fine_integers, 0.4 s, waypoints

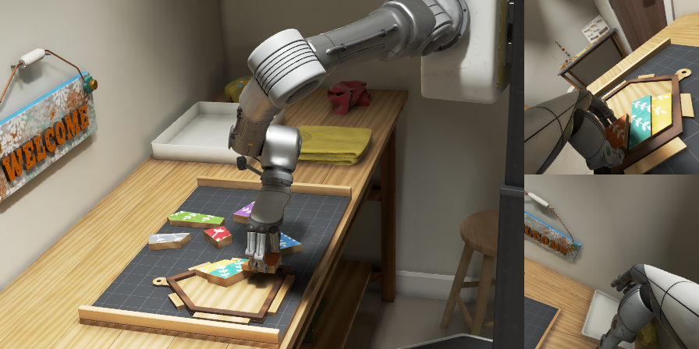R 588 61 500, 0 0 -100, 100 0 0, 104, tips 9 -10 133, 25 112 135, 7 113 135, -11 113 131. L 311 514 62, 0 -1 -100, 20 -98 1, 45, tips 13 -18 134, 26 -79 135, 7 -79 135, -11 -47 60. Camera -434 1804 890, 46 -80 -40, -88 -47 -6
58773,6117,49993,22213,22215,-48,10370,876,-994,13308,2491,11223,13493,654,11267,13535,-1140,11306,13135,31122,51436,6243,31188,3145,26,4507,1323,-1803,13414,2588,-7937,13509,708,-7924,13548,-1111,-4675,6009

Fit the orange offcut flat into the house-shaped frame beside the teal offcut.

58728,6122,50012,22211,22207,-27,10370,876,-993,13308,2491,11222,13493,654,11266,13535,-1140,11305,13136,31134,51578,5026,31274,3015,47,3046,1420,-3083,13202,2507,-7428,13433,635,-7321,13425,-1108,-4593,6069
